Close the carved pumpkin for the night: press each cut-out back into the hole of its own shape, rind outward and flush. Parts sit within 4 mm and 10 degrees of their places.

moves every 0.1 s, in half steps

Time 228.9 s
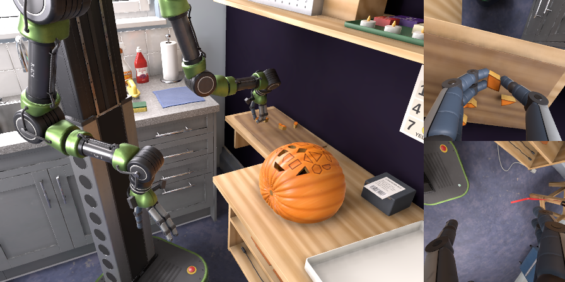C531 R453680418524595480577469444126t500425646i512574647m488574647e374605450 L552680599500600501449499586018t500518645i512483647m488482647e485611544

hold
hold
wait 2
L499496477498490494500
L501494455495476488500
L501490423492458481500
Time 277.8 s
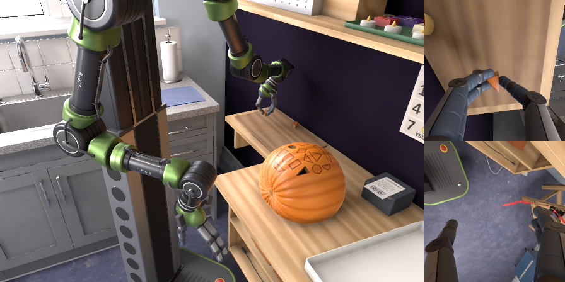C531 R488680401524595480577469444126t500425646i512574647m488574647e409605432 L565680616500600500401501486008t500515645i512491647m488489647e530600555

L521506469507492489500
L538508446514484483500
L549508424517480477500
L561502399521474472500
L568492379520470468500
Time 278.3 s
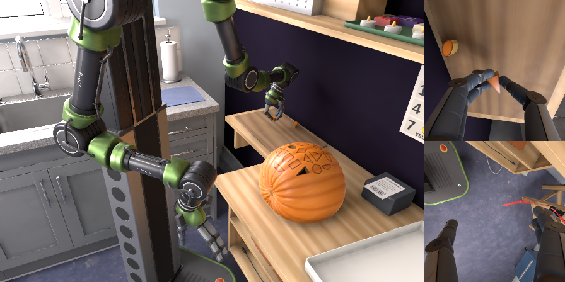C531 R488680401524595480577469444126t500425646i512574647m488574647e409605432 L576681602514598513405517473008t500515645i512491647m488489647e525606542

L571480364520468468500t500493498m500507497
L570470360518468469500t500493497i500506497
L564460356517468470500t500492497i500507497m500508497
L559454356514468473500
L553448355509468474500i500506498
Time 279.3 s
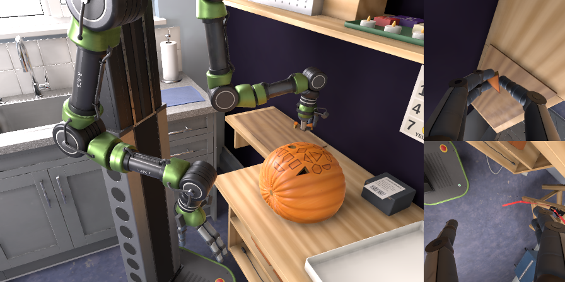C531 R488680401524595480577469444126t500425646i512574647m488574647e409605432 L600659540535582545443556441008t500515645i512491647m488489646e506614516

L527424359500468479500
L523426357502470480500
L518428354501472483500
L511432352501472483500
L498440349501474483500
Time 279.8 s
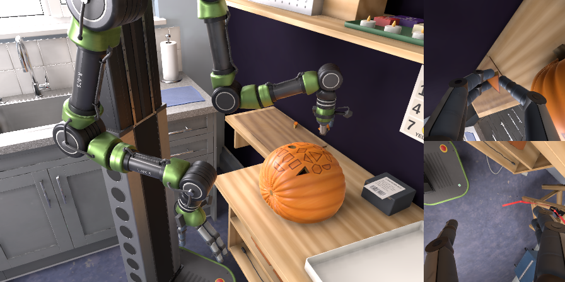C531 R488680401524595480577469444126t500425646i512574647m488574647e409605432 L604643509534576554466564431008t500515645i512491647m488489646e510614512

L487444349503476485500
L473452347501478486500
L460460348500478487500
L445470352497478490500
L432478355495478491500
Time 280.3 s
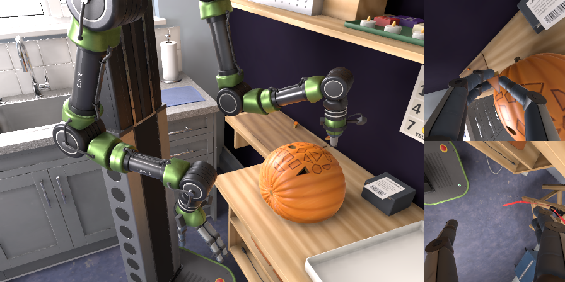C531 R488680400524595480577469444126t500425646i512574647m488574647e409605432 L597634475532573561485567428008t500515645i512492647m488489646e516612503

L419492364493478495500
L410502372492478496500m500509496
L403516389491478502500
L403526404491480505500
L408532426491482508500
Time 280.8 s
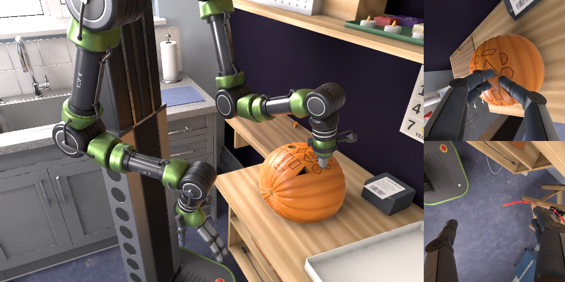C531 R488680400524595480577469444126t500425646i512574647m488574647e409605432 L577636449522576562498564423008t500515645i512492647m488490646e515610494

L421534447494484508500
L448534476495488507500
L474532501t500493498i500504498m500507497
L492524512t500495499i500503499
L500514513
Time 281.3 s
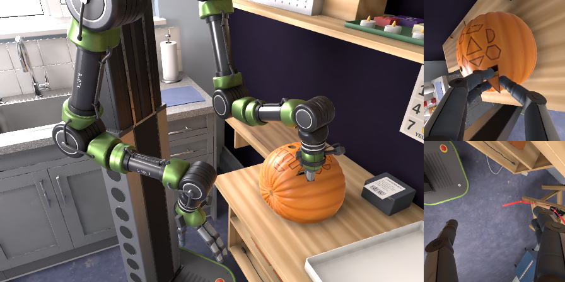C531 R488680400524595480577469444126t500425646i512574647m488574647e409605432 L568643445515578561501562421008t500516646i512491647m488490646e513611494

L501506507t500494498m500506497
hold
hold
hold
hold
L498498504
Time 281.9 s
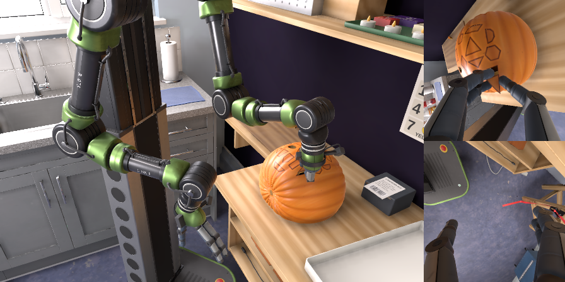C531 R488680400524595480577469444126t500425646i512574647m488574647e409605432 L568644445515578561500562421008t500516646i512491647m488489646e512611494

L498498507
hold
hold
L500500503
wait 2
L499506508495502497500
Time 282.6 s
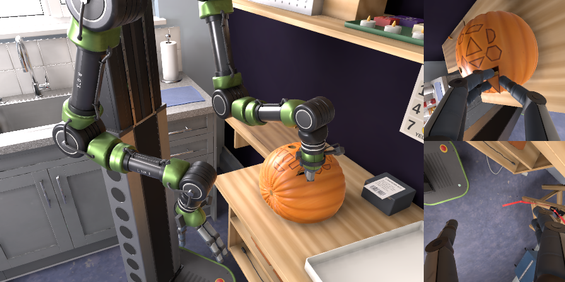C531 R488680400524595480577469444126t500425646i512574647m488574647e409605432 L568644446515578561500562421008t500516646i512491647m488489646e512611495

L499512514492506494500
L499514517
L499512514
hold
L501504504
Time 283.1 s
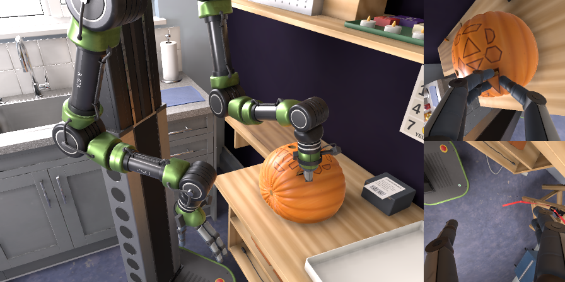C531 R488680401524595480577469444126t500425646i512574647m488574647e409605432 L569647448519579558500559419008t500516646i512491647m488489646e510612499

hold
hold
hold
hold
L498500504497502500500
L498504504
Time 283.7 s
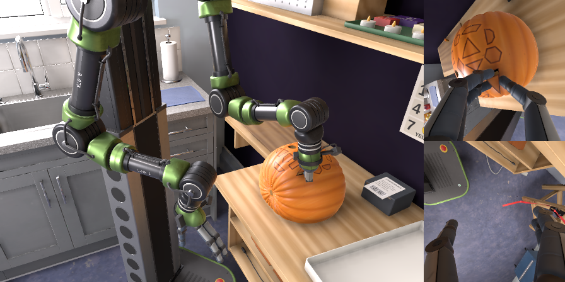C531 R488680400524595480577469444126t500425646i512574647m488574647e409605432 L569647448519580557500559419008t500516646i512491647m488489646e510612499

L499510508
L500514513
L500514513
L501510510
hold
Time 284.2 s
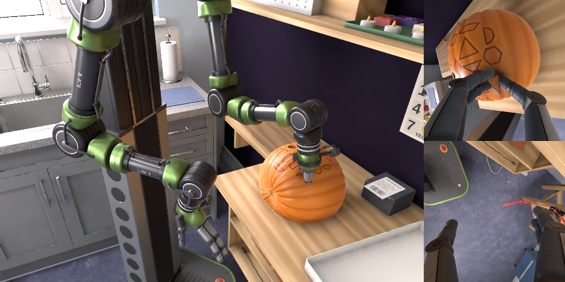C531 R488680400524595480577469444126t500425646i512574647m488574647e409605432 L569649450520580557499558419008t500516646i512491647m488489646e509613501

hold
hold
Lt500497499i500502499m500503499
Lt500501500i500501500m500501500
Lt500502500i500498500m500499500
Lt500503500i500497500m500497500
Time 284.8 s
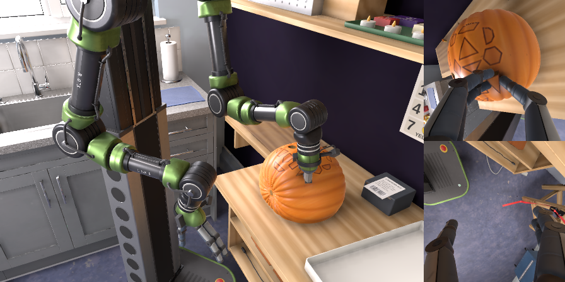C531 R488680400524595480577469444126t500425646i512574647m488574647e409605432 L569650450520580557499558418010t500517646i512491647m488489646e509613501

Lt500503500i500495500m500496500
Lt500505500i500489500m500493500
Lt500502500i500491500
Li500494500
Li500498500
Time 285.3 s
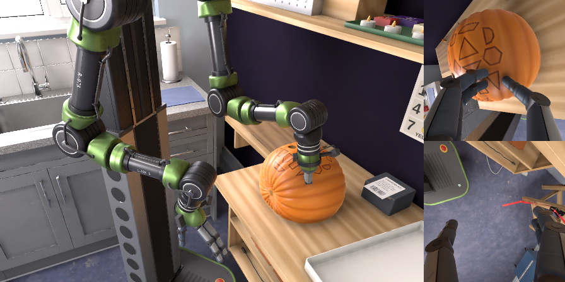C531 R488680400524595480577469444126t500425646i512574647m488574647e409605432 L569650450520580557499558418023t500521646i512480647m488481646e509613501

hold
L497494500
L496486493
L493478498
L490474516
L489484530
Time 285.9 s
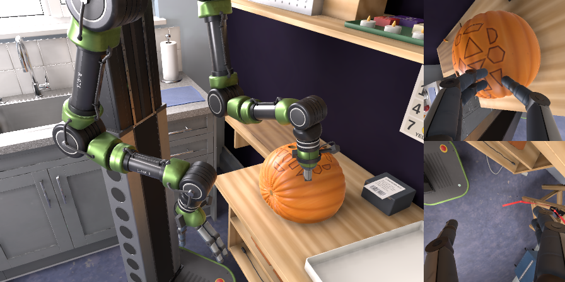C531 R488680400524595480577469444126t500425646i512574647m488574647e409605432 L568646451520580557499558418023t500521646i512480647m488481646e509613501

L495498531
L499510524
L501514517
L502512512
hold
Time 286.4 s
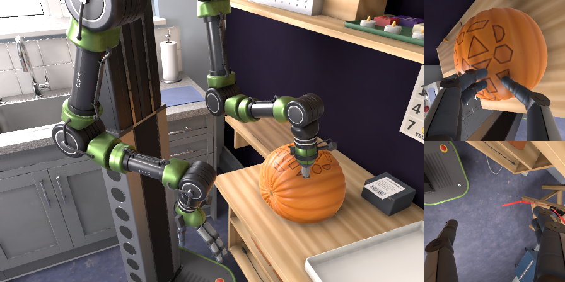C531 R488680400524595480577469444126t500425646i512574647m488574647e409605432 L568647454520580556499557418022t500520645i512480647m488481646e507613504

hold
hold
hold
L497488497t500511501i500492500m500491501
L497470490502498499500t500521501i500485500m500484501
L505448506496492495500t500520500
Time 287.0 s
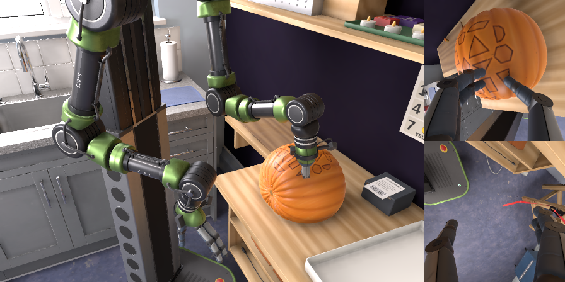C531 R488680400524595480577469444126t500425646i512574647m488574647e409605432 L568646453520580556499558418038t500529646i512474647m488474647e507613503

L518432540491484492500t500509500m500491500
L530426582487476488500t500500499
L536430614483472486500t500497500
L539452635481468484500
L539478645483468483500
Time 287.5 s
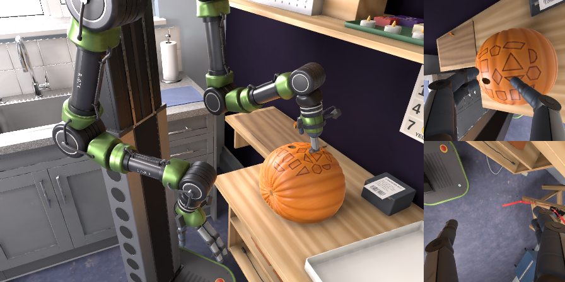C531 R488680400524595481577469444126t500425646i512574647m488574647e409605432 L574632470517585550518547414054t500537646i512465647m488465647e504614510

L538508649484466485500
L536530648486468486500
L532550643487468488500
L531558639487468488500
L528564639485468489500
